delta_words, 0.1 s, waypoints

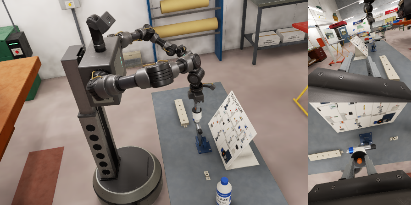R 120 967 1181, 0 100 0, 16 0 -99, 31. L 142 999 1713, 24 -1 -97, -85 47 -22, 41. Base. Camera 1967, -7 61 79, 99 12 0

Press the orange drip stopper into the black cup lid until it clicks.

R up 2 tipright 1 open 3 L right 0 tipaway 0 B500500500
